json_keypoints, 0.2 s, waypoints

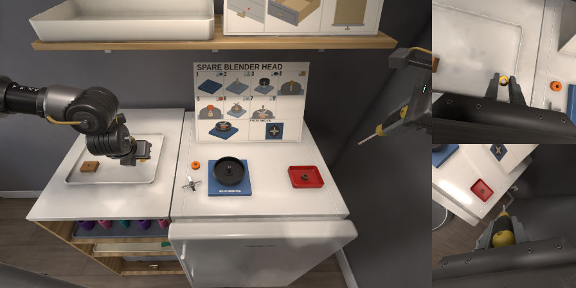R 526 -284 312, 42 -3 -91, 86 -31 41, 33. L 500 348 76, 48 10 -87, 21 -98 0, 21. Base. Head 12 46. Camera 128 17 589, 67 14 -72, 21 -98 0
{"right": {"points": [475.2, -281.3, 420.6, 502.9, -276.3, 301.0, 548.3, -292.6, 322.5]}, "left": {"points": [442.1, 335.8, 180.0, 504.2, 328.0, 75.7, 495.9, 368.0, 75.7]}, "base": [0.0, 0.0, 0.000], "head": [0.208, 0.811]}

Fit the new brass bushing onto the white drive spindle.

{"right": {"points": [475.7, -281.9, 420.4, 517.5, -281.8, 307.4, 534.7, -288.0, 315.5]}, "left": {"points": [447.3, 284.5, 189.2, 506.6, 279.1, 84.5, 505.0, 299.0, 84.5]}, "base": [0.2, 0.0, 0.000], "head": [0.206, 0.811]}
